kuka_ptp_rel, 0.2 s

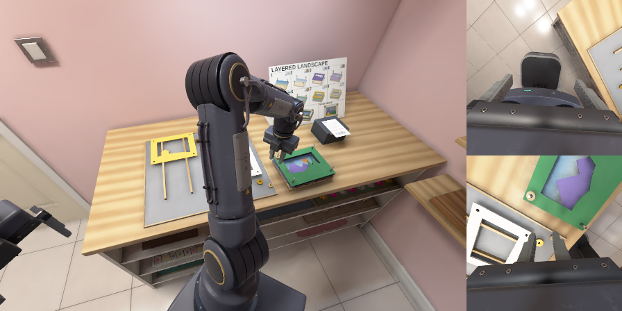R joints 25 20 -78 101 28 57 -8, 77 -602 115, 0 0 -100, -98 22 0, 28. L joints -47 25 -5 86 -13 83 45, 377 -12 291, 0 0 -100, 0 -100 0, 110. Torso joints 479. Base. Head -64 48. Camera 5 -73 691, 29 -61 -74, -90 -43 0

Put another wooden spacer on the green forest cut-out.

R: PTP_REL {A1 -4.11, A2 -0.27, A3 -4.00, A4 2.51, A5 0.36, A6 -0.89, A7 7.26}
